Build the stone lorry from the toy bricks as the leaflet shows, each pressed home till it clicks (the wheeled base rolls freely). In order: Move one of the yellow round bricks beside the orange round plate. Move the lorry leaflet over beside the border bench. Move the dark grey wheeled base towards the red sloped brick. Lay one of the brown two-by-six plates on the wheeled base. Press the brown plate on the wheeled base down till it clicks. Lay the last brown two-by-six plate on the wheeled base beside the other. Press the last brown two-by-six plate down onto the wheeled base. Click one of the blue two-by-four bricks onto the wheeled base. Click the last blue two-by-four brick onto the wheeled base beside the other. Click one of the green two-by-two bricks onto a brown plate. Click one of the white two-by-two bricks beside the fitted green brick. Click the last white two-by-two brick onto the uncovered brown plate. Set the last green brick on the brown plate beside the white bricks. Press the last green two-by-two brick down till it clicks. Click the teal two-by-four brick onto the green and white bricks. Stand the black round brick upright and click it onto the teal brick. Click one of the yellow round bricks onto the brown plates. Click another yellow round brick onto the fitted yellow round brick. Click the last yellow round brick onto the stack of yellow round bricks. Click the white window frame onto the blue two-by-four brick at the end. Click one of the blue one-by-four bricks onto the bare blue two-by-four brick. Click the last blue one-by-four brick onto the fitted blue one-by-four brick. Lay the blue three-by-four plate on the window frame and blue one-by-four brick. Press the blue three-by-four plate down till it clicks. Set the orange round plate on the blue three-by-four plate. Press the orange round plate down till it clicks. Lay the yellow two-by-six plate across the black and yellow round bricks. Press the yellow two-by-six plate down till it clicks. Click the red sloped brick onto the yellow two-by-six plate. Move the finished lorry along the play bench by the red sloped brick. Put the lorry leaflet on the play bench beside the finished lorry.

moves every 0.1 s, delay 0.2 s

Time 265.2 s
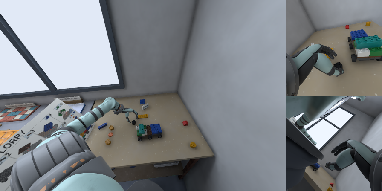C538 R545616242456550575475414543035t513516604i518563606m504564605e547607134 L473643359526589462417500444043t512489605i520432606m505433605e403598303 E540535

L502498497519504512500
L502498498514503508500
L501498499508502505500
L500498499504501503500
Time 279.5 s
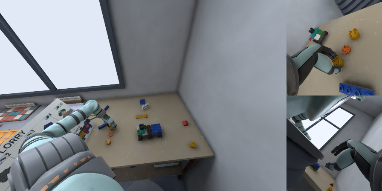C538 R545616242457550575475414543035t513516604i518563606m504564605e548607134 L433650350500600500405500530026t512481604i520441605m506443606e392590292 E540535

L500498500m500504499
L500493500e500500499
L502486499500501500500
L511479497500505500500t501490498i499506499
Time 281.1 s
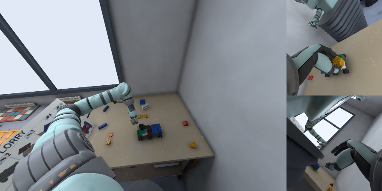C538 R545616242457550575475414543035t513516604i518563606m504564605e547607134 L480623342500600501452499588025t513480604i520442605m505444605e410580322 E540535

L541495493500519499500
L530505494500514499500
L518516496500509499500
L508523498
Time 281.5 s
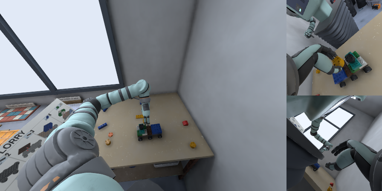C539 R545616242456550575475414543035t513516604i518563606m504564605e547607133 L499621339500600500482500598025t513480604i520442605m505444605e430582334 E540535

L502525498
L499521499
L499513499
L499506499
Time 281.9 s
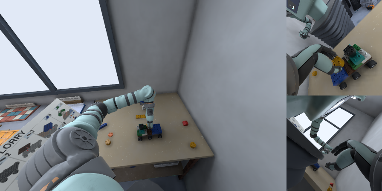C539 R545616242456550575475414543035t513516604i518563606m504564605e547607133 L502631338501600500487500599025t513480604i520442605m505444605e437588333 E540535

hold
L500498499
hold
hold
hold
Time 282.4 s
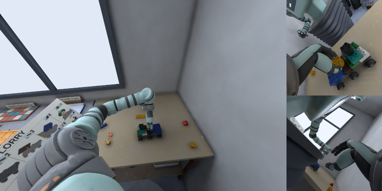C539 R545616242456550575475414543035t513516604i518563606m504564605e547607133 L502634338501600500487500599025t513480604i520442605m505444605e437591332 E540535

Li498508498m500504499
L499498499
hold
L499498499
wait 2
L501499498500500502500
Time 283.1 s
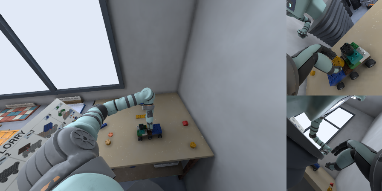C539 R545616242456550575475414543035t513516604i518563606m504564605e547607133 L502634338501600500487500599025t513480604i519442605m505443605e437591332 E540535

L502500498499500504500
L502504498
L500507498
L498504499
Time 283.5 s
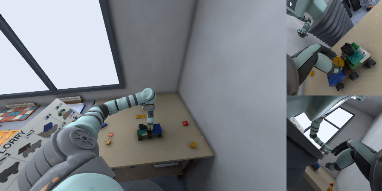C538 R545616242456550575475414543035t513516604i518563606m504564605e547607133 L502635338497600499487500599025t513480604i519442605m505443605e438590332 E540535

L497501499
hold
L499499499
L499502499
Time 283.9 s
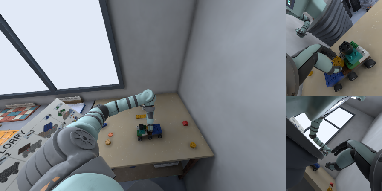C539 R545616242456550575475414543035t513516604i518563606m504564605e547607133 L502637338497600499487500599025t513480604i519442605m505443605e438592332 E540535

L500506499e502508495
L500506499
L500503499
L499501499
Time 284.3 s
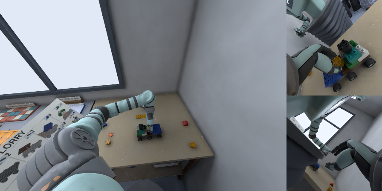C538 R545616242456550575475414543035t513516604i518563606m504564605e547608133 L502639338497600499487501599025t513480604i519442605m505443605e438593331 E540535

hold
hold
hold
hold
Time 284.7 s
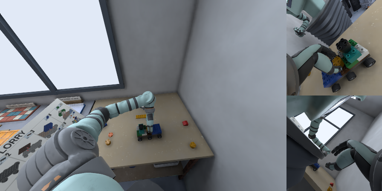C538 R545616242456550575475414543035t513516604i518563606m504564605e547608134 L502640338497600499487500599025t513480604i519442605m505444605e439594330 E540535

L500499499t502480495i499512497m500507498
L500500499t503472490i499516495m500512496
L500502499t503471490
L500505499t503471489i498517494m499512495
L499506499
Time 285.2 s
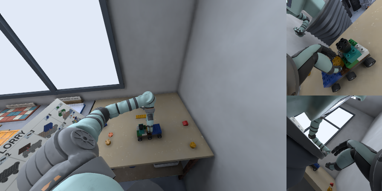C538 R545616242456550575475414543035t513516604i518563606m504564605e547608134 L502640338497600499487500599024t513480604i520442605m506444605e439595330 E540535

L499507500
L499508500
L499510500
L499510500i498515496m500512495
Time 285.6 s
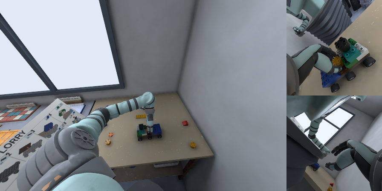C538 R545616242456550575475413543035t513516604i518563606m504564605e547608134 L502642338498600499487500599023t513480604i520443605m505445604e439595330 E540535

L499510500
hold
hold
hold
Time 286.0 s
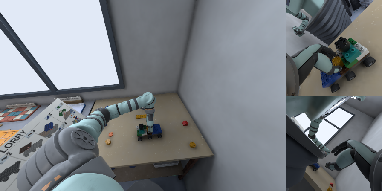C538 R545616242456550575475413543035t513516604i518563606m504564605e547608135 L502642339498600500487500599023t513480604i521443605m505445604e439596331 E540535

L499504499t501484496i499508498m500506498
L499500499500500500500t500499500i500501500m500501500
L500499499t500501500i500499500m500499500
Lt500501500i500498500m500499500
Lt500501500i500498500m500498500
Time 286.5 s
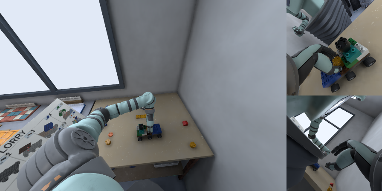C538 R545616242456550575475413543035t513516604i518563606m504564605e547608134 L502641338497600500487499599025t513481604i521442605m506445604e439595330 E540535

Lt500502500i500497500m500497500
Lt500506500i499492500m500491500
Lt500507500i499490500m500490500
Lt500506500i499490500m500493500
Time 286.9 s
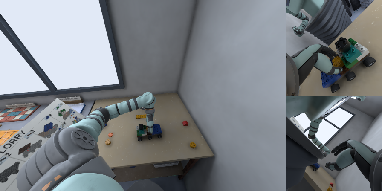C538 R545616242456550575475414543035t513516604i518563606m504564605e547608134 L502641338498600500487499599029t513483604i521440605m506442604e439595330 E540535

Lt500501500i499493500m500496501
Li500501500
Lt500498500i500504500
Lm500497501
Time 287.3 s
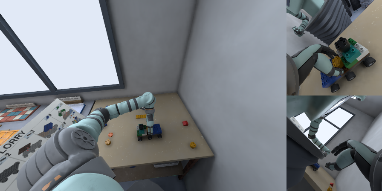C538 R545616242456550575475414543035t513516604i518563606m504564605e547608134 L502641338498600500487500599044t513489604i520429605m506435604e439595330 E540535

hold
hold
L500494499m499497501
L502488499
L511483496m500500501
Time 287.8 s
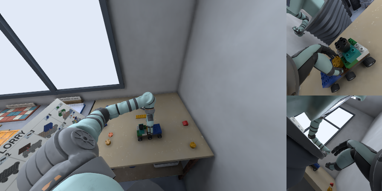C538 R545616242456550575475414543035t513516604i518563606m504564605e547608134 L502641338498600500487500599041t513488604i520433605m506434605e439595330 E540535

L521483492500499500500m500502500
L534488488500498500500
L543493485500497499500
L546497483500497499500e538510498
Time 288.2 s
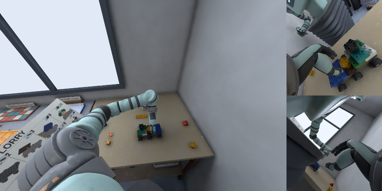C538 R545616242456550575475414543035t513516604i518563606m504564605e547608133 L507636336498600500486500599042t513488604i520434605m505432606e442593332 E540535

L546499484500497499500e540510495
L546500484500497499500e540507494
L546501483501497499500e541505492
L546503483501497499500e541505489
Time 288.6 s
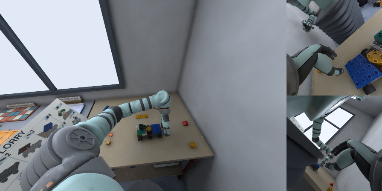C538 R545616242456550575475414543035t513516604i518563606m504564605e547608133 L526635329498600500482500598041t513488604i520434605m505434606e458595332 E540535

L546505484500497498500
L545507484500497498500
L544508484501497499500
L540508486501498499500
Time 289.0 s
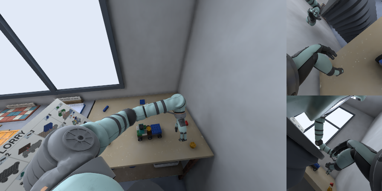C538 R545616242456550575475414543035t513516604i518563606m504564605e547607133 L545636323498600500478500598041t513488604i520434605m505434606e476597327 E540535

L533508488501498498500
L519509493
L506509498
L500505500
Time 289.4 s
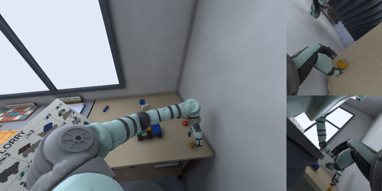C538 R545616242456550575475413543035t513516604i518563606m504564605e546607134 L565641316499600500475500597041t513488604i520434605m505434606e493595320 E540535

L499501500500500500500
L499499500
hold
hold
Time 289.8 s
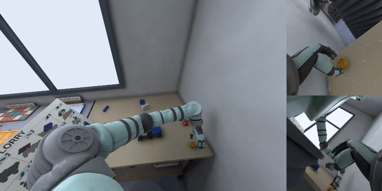C538 R545616242456550575475414543035t513516604i518563606m504564605e547607133 L567643315500600500474500597041t513488604i520434605m505434606e495596318 E540535

hold
hold
L498499500
hold
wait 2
